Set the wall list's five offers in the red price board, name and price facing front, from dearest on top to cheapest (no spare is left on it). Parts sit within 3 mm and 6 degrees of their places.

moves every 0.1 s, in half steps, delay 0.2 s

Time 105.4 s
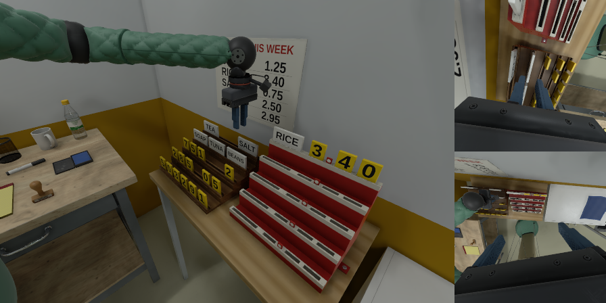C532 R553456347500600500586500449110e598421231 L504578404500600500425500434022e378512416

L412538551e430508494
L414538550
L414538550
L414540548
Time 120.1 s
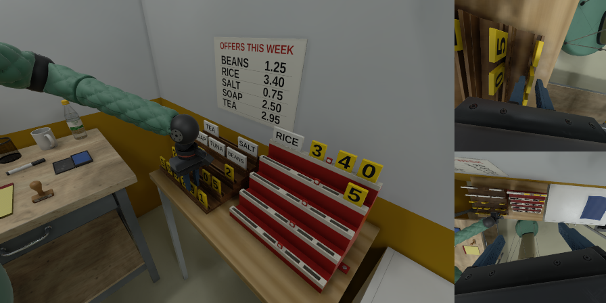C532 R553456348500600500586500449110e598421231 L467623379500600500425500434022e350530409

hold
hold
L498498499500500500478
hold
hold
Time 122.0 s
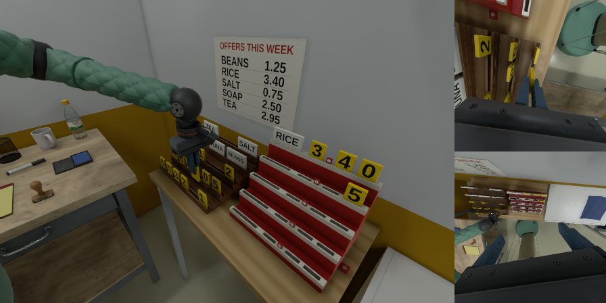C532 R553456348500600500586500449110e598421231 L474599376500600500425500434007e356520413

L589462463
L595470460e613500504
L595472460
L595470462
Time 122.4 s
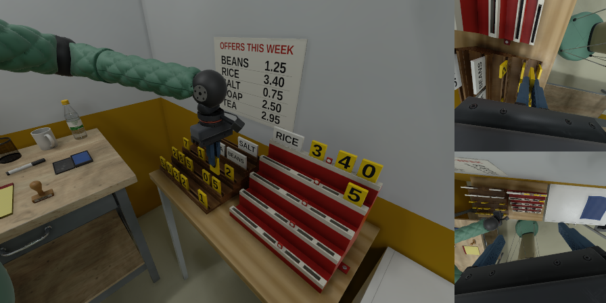C532 R553456348500600500586500449110e598421231 L493590369499600500425499434007e377519415

L595470460
L591470461
L593472460e607496481
L593472462e606492477
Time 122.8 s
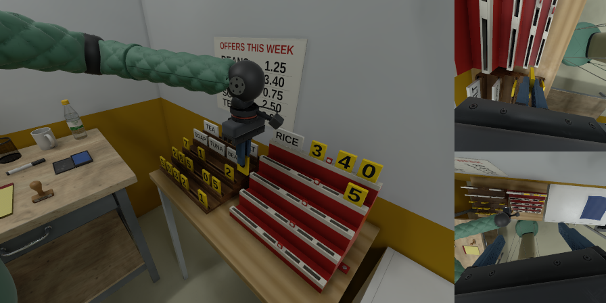C532 R553456347500600500586500449110e598421231 L514584361499600500425499434007e400519413

L595472462e605492474
L597474461
L595476462
L593480460
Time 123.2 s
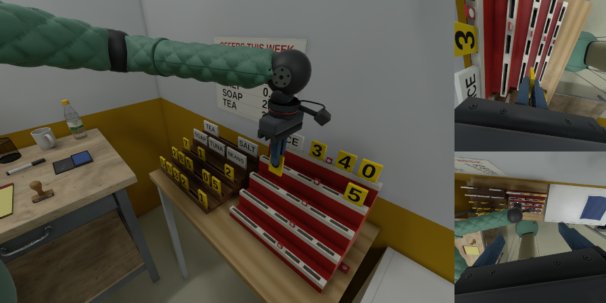C532 R553456348500600500586500449110e598421231 L535579352499600500425499434007e422516407

L589486463
L582492465
L571502470e575504457
L546518479e551510467
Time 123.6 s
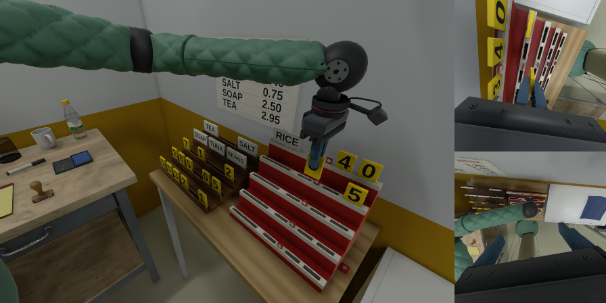C532 R553456347500600500586500449110e598421231 L555577344499600500425499434007e441516399

L522528490
L505528496
L498518501
L496510499
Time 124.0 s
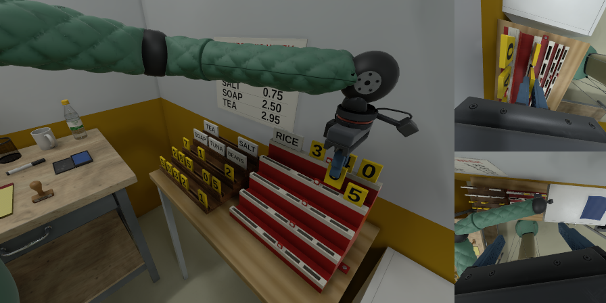C532 R553456348500600500586500449110e598421232 L563582342500600500425500434007e447518394

hold
hold
hold
hold
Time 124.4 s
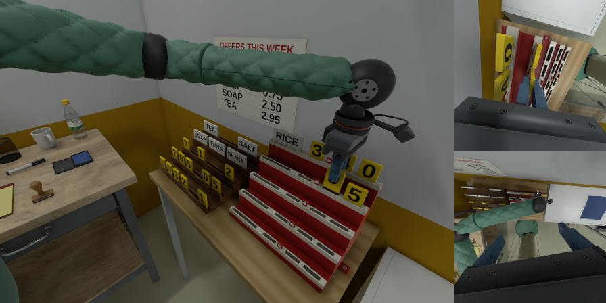C532 R553456348500600500586500449110e598421231 L562584342500600500425500434007e448519394

hold
hold
hold
L496496499
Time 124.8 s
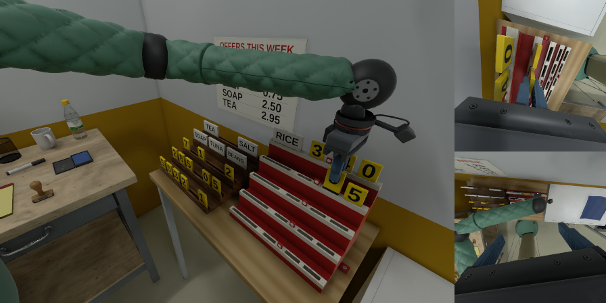C532 R553456348500600500586500449110e598421232 L562584342500600500425500434007e447519394

L496496499
hold
hold
L496500501
L496504501
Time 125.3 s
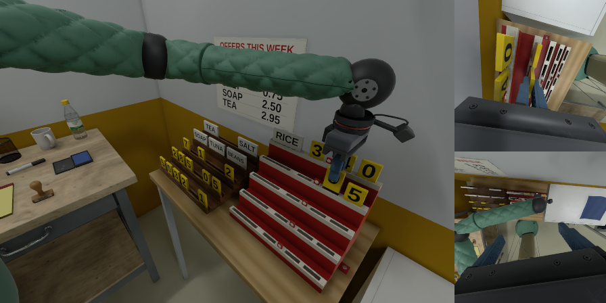C532 R553456347500600500586500449110e598421231 L562584342500600500425500434007e447519394

L496510501
L496512499
L498514499
L496514499
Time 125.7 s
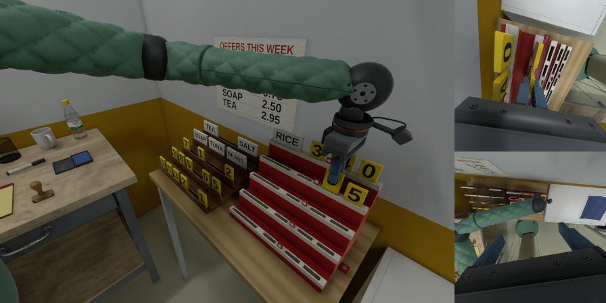C532 R553456348500600500586500449110e598421232 L562586342500600500425500434007e447521394

L496512499
L496504499
L496500499
hold
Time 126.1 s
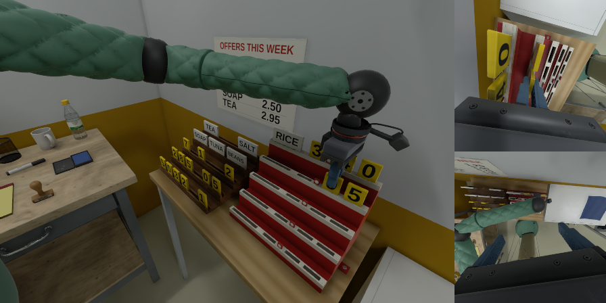C532 R553456348500600500586500449110e598421232 L562589342500600500425500434007e447522394

hold
L496498499500500500510
L496498499500500500506
hold
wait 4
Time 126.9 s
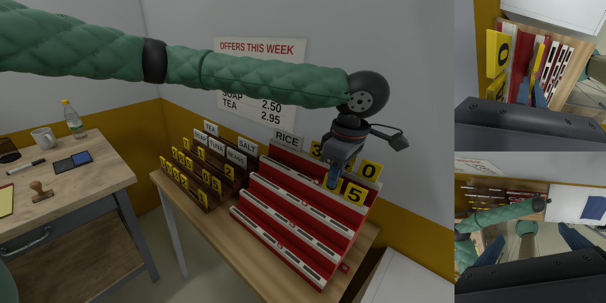C532 R553456348500600500586500449110e598421232 L562589342500600500425500434013e447522394

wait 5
L498496499
hold
hold
L498484499500500500509
L498468499
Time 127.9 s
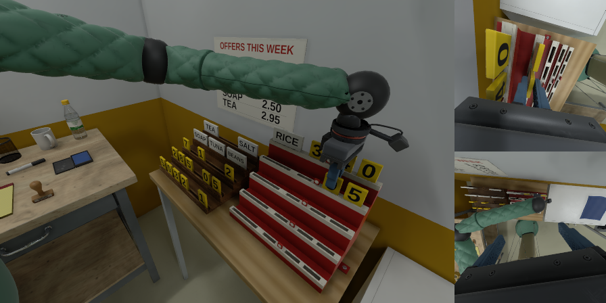C532 R553456348500600500586500449110e598421232 L562589342500600500425500434013e447522394

L498450499
L492440502e505470505
L478450512
L460466528
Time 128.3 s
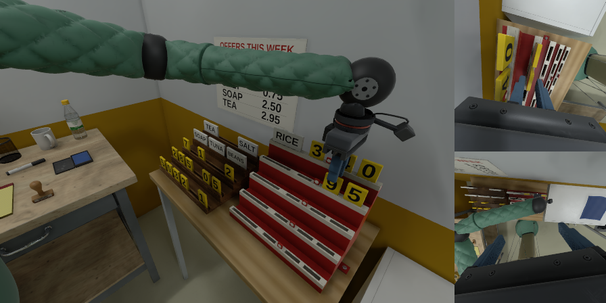C532 R553456348500600500586500449110e598421231 L562580342500600500425500434022e447518395

L437490544
L420506557
L413522561
L413526561e416510533
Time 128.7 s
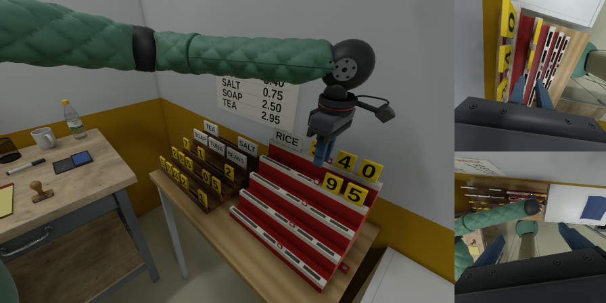C532 R553456348500600500586500449110e598421232 L550577351500600500425500434022e434516402

L412530559
L414530559
L414534559
L411532562
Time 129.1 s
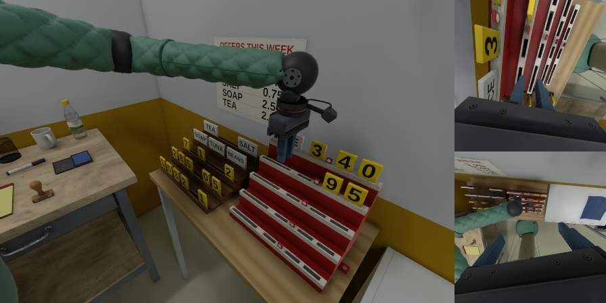C532 R553456348500600500586500449110e598421231 L532584364500600500425500434022e415518409

L412532559e413510515
L414536559e418506512
L417540560
L422542555
